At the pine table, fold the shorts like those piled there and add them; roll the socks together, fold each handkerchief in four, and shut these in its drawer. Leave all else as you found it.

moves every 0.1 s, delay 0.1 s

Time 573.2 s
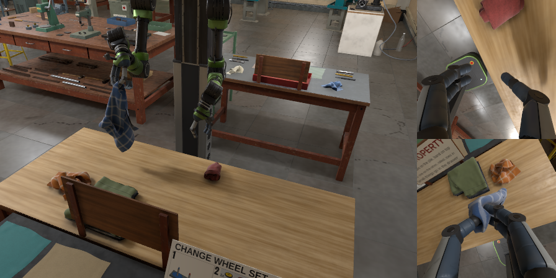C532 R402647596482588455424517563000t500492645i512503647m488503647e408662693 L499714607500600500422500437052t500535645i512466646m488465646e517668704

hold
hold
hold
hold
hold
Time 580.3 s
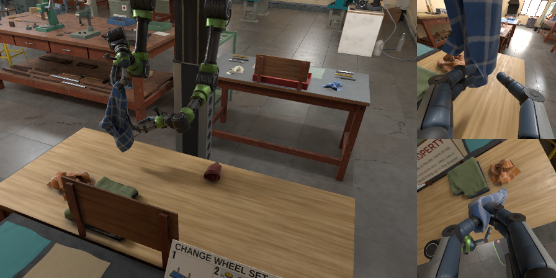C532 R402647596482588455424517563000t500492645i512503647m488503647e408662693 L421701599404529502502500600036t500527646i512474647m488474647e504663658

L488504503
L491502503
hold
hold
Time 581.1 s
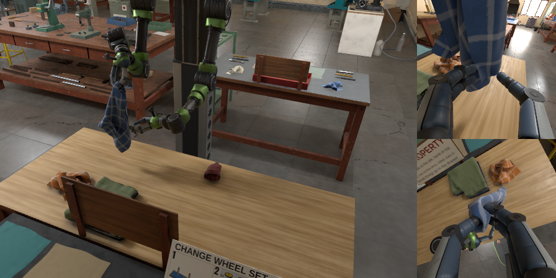C532 R402647596482588455424517563000t500492645i512503647m488503647e408662693 L416703600404528502502500600036t500527646i512474647m488474647e502662658

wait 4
L499500499
L498500498
L496500497
L495501498
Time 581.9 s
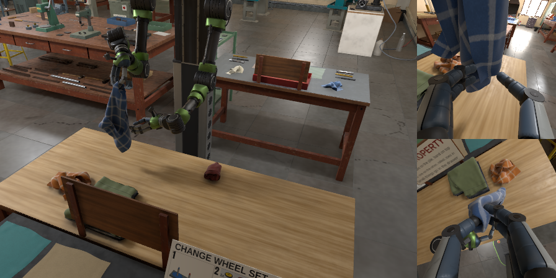C532 R402647596482588455424517563000t500492645i512503647m488503647e408662693 L416703599404528502502500600036t500527646i512474647m488474647e502662656

L494501499
L494501501
hold
L498500502
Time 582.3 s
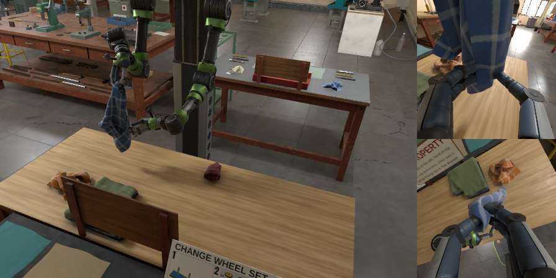C532 R401647596482588455424517563000t500492645i512503647m488503647e408662693 L414703599404528502502500600036t500527646i512474647m488474647e501661655

hold
hold
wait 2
L500499500t500496500i500504500m500504500
L500499499t500495500i500506500m500505500
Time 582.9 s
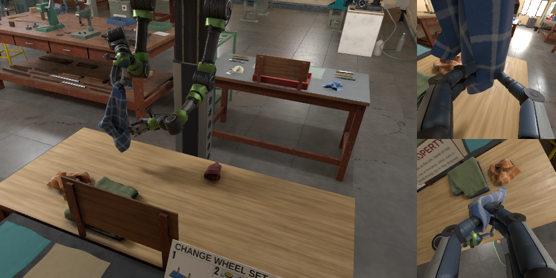C532 R402647596482588455424517563000t500492645i512503647m488503647e408662693 L413704599404528502502500600035t500526646i512475647m488474647e501661655

Lt500495500m500505500
L501499499t500495500i500506500m500505500
L501499499t500495500i500506500m500505500
L500499498t500495500i500506500m500505500
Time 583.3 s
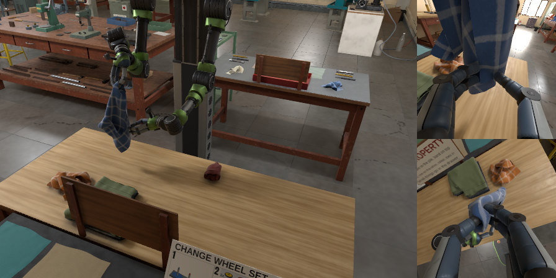C532 R402647596482588455424517563000t500492645i512503647m488503647e408662693 L413704598404528502502500600022t500520646i512482647m488481647e500661654

L500499498t500495500i500506500m500505500
L500499498t500495500i500506500m500505500
Lt500495500i500506500m500505500
L500499499t500495500i500506500m500506500
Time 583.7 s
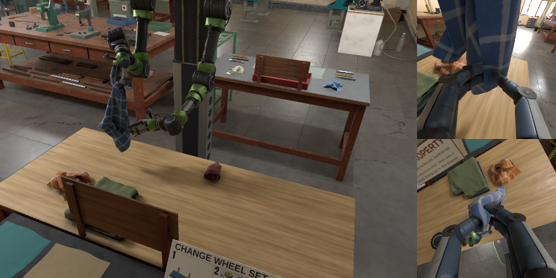C532 R402647596482588455424517563000t500492645i512503647m488503647e408662693 L413703597404528502502500600010t500514646i512489647m488486647e500660653

L500499499t500495500i500506500m500506500
L500499499t500495500i500506500m500506500
Lt500495500i500506500m500506500
Lt500495500i500506500m500506500
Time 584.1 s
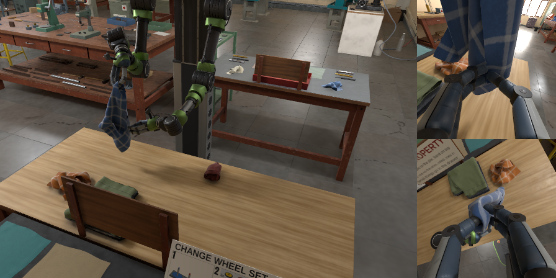C532 R402647596482588455424517563000t500492645i512503647m488503647e408662693 L413703596404528502502500600000t500508646i512495647m488493647e500660653

Lt500495500m500506500
Lt500494500i500504499m500505500
Lt500489495i500511495m500509496
Lt500478487i500519490m500518490
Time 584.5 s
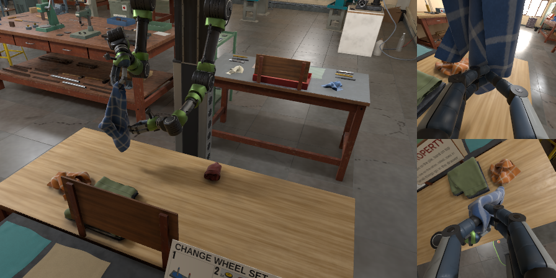C532 R402647596482588455424517563000t500492645i512503647m488503647e408662693 L413703596404528502502500600000t500505647i512497648m488497648e500660653

Lt500471479i500525485m500525485
Lt500472481m500523486
Lt500475483m500522487
Lt500478485i500519488m500518489
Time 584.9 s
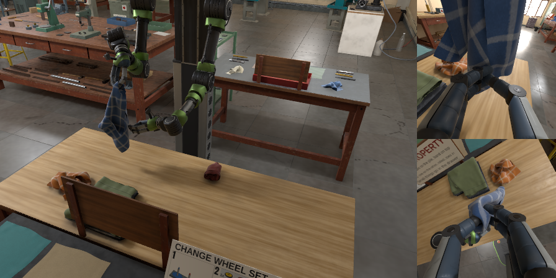C532 R402647596482588455424517563000t500492645i512503647m488503647e408662693 L413703596404528502502500600000t500498642i512503645m488502645e500660653

hold
hold
hold
hold
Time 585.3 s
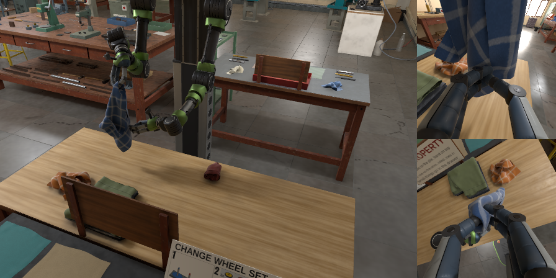C532 R402647596482588455424517563000t500492645i512503647m488503647e408662693 L413703596404528502502500600000t500498642i512503645m488502645e500660653

hold
hold
hold
L502499501t500479486i500518489
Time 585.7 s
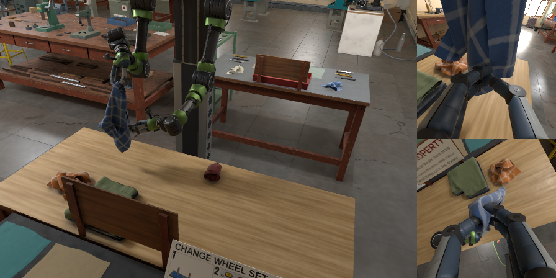C532 R402647596482588455424517563000t500492645i512503647m488503647e408662693 L413703596404528502502500600000t500498642i512503645m488502645e500660653

L503499501t500491493i500507495m500506495
L505498502t500518502i500480501m500484501
L506498502t500536503i500466502m500461502
L508497502t500541504i500461502m500464503
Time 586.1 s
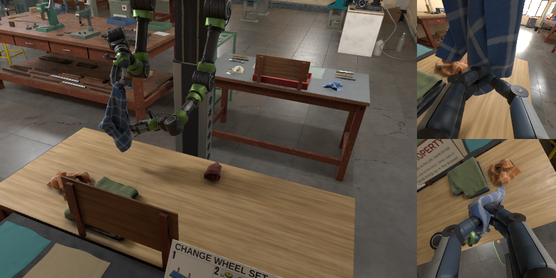C532 R402647596482588455424517563000t500492645i512503647m488503647e408662693 L414703597404529502502500600001t500509643i512491645m488491645e501660653

L509496502
L510496502t500515500i500483500m500485500
L510496502
L511497503
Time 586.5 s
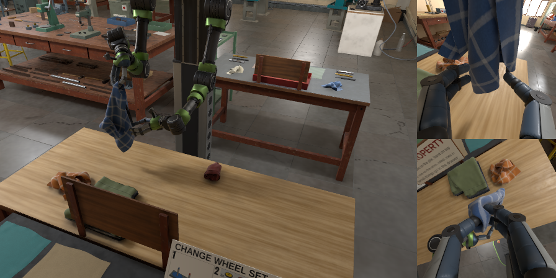C532 R402647596482588455424517563000t500492645i512503647m488503647e408662693 L418702597404529502502500600062t500541646i512461647m488462647e502661655

L511496503
L511496503
L510496502
L510496502
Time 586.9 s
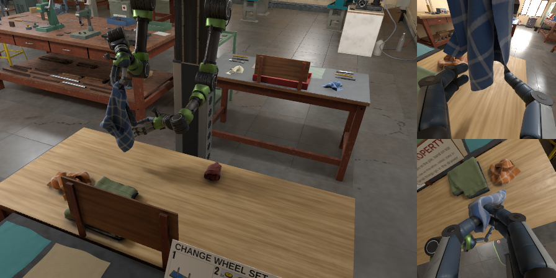C532 R402647596482588455424517563000t500492645i512503647m488503647e408662693 L421701597404529502502500600064t500541645i512460647m488460647e504662657

L510496503
L511496503
L511496502
L510496502
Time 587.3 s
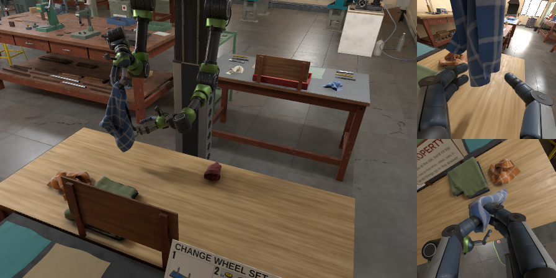C532 R402647596482588455424517563000t500492645i512503647m488503647e408662693 L425700598404529502502500600064t500541645i512460647m488460647e506663658

L510496502
L509497503
L508497502
L506498502
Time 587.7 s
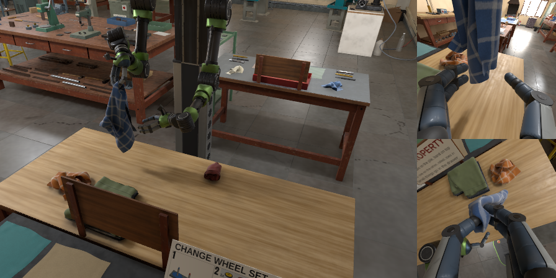C532 R402647596482588455424517563000t500492645i512503647m488503647e408662693 L428699598404529502502500600064t500541645i512460647m488460647e507664660

L504498502
hold
hold
hold
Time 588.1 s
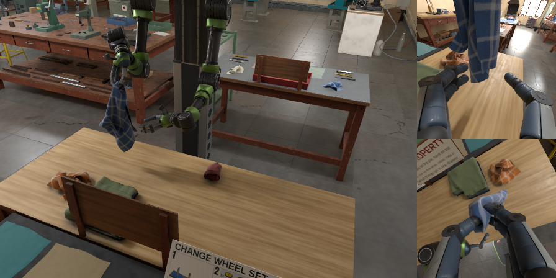C532 R402647596482588455424517563000t500492645i512503647m488503647e408662693 L429699598404529502502500600064t500541645i512460647m488460647e507664660

hold
hold
hold
hold
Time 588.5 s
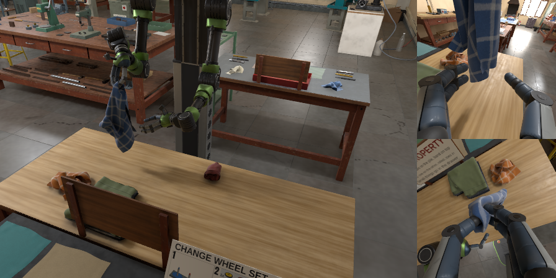C532 R402647596482588455424517563000t500492645i512503647m488503647e408662693 L429699598404528502502500600064t500541645i512460647m488460647e507664660

hold
hold
hold
hold
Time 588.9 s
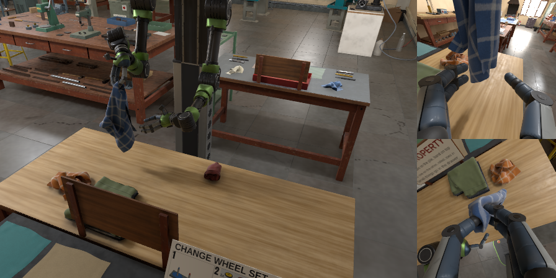C532 R402647596482588455424517563000t500492645i512503647m488503647e408662693 L429699598404528502502500600064t500541645i512460647m488460647e507664660

hold
hold
R500499501500498500500 L500499501501500500500t500495500i500505500m500505500
R500499500500497500500 L500500501502500500500
R500499499500494500500 L499500502504499500500t500495500i500505500m500505500
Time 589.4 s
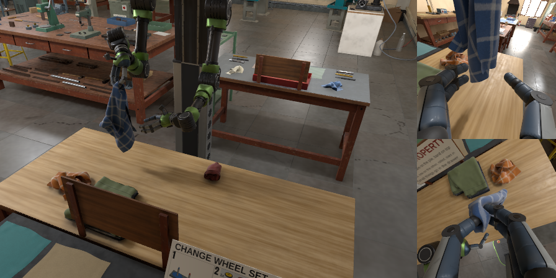C532 R402647596483588455423516561000t500492645i512503647m488503647e408662693 L429699598404529503502499600058t500538645i512463647m488463647e507664660

R501499499500493500500 L498501503506499500500t500495500i500505500m500505500
R501499498500491500500 L497501504507499500500t500495500i500505500m500505500
R501499498499490500500 L497501503507499500500t500496499i500504499m500504499
R501499497499489500500 L497501503508499500500t500488497i500510498m500510498
